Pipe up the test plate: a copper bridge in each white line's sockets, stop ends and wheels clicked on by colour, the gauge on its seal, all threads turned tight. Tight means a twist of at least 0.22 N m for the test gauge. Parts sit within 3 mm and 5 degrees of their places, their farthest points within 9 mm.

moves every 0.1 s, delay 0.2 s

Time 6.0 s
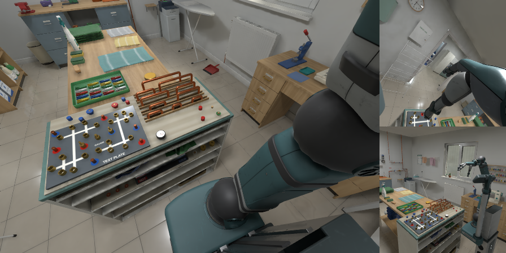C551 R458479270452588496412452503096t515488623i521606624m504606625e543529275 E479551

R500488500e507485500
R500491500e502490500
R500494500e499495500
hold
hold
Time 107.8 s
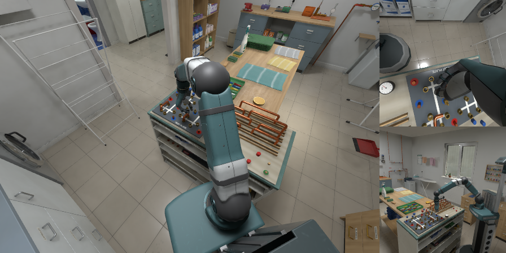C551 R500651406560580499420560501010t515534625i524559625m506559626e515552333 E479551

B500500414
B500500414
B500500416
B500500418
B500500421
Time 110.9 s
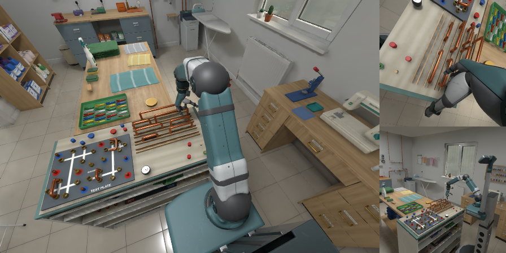C551 R500651406560580499420560501070t515490623i516606624m506543576e513552333 E479551

hold
R495501497501499500500
R487502494503498501500t500510502i500494502
R473505488507496502500t500518502i500488502
R461508482510494504500t500516501i500488501
R449512476512491505500t500512500i500489500
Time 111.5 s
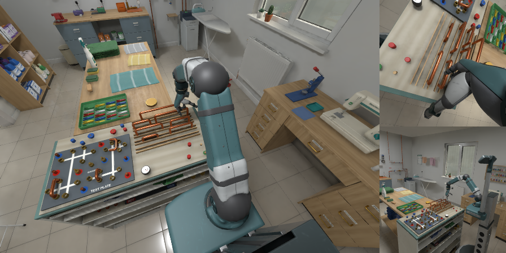C551 R498651405560580500420560501071t515488623i515606624m506544574e512552331 E479551

R442514473513490507500t500512500i500490500
R438514471514490508500t500514500i500489500
R437514471514490509500t500513500i500489500
R437514470513489510500t500510500i500489500
R436515470512490511500t500508500i500488500
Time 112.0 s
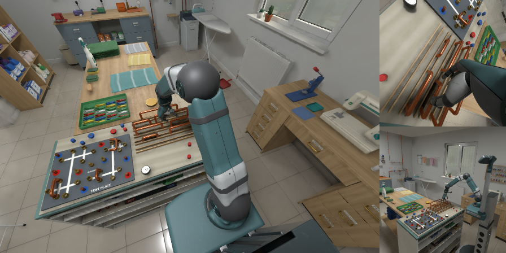C551 R470658394549583528414551501035t515514625i516584626m506544574e504546321 E479551

R435515470511490512500t500498500i500494500
R436515470511490513500t501511497i501487497m500500499
R436516470510490514500t500503500i500495500m500500501
R436515470509491514500t501514497i501486497m500500499
R436516470508491515500t499498501i499501501m500500501
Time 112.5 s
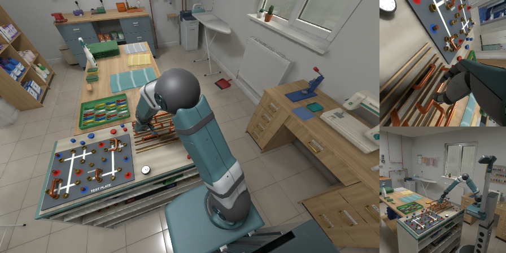C551 R437665381525581553406534493016t515525624i516568625m506544574e492547314 E479551

R437516470508492515500
R441517472507493515500
R447517476506494514500
R460515481504495511500
R473512486503497509500
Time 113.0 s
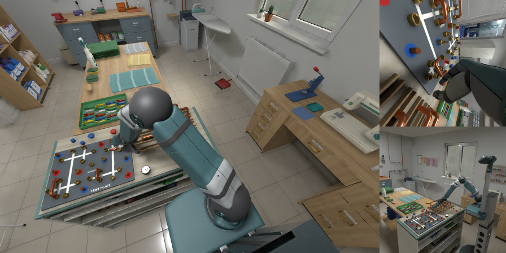C551 R403673367496575566402511482011t515528624i515565625m506544575e476557311 E479551

R484509492502498506500
R492506496501499503500
R497503498
hold
hold
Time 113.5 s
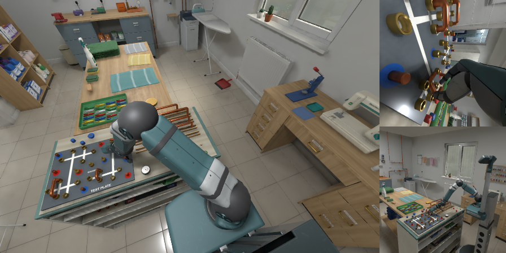C551 R390679362483570570403499477012t515527624i515565625m506544575e468566311 E479551

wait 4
R501500501
hold
hold
hold
R500501504
R499504507501501500500
